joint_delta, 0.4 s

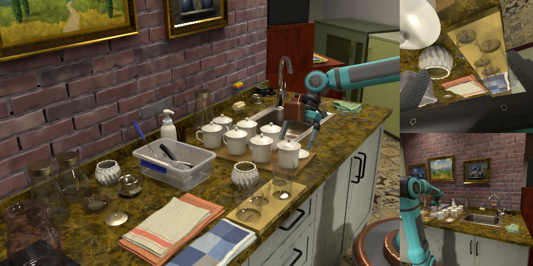R joints 20 -15 119 30 62 -68, 557 -81 950, 41 31 -86, -60 80 0, 110. Base. Camera 949 1228 1549, -3 -92 -38, -100 5 -5

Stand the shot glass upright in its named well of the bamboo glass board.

R538480494499542479500 B500500500
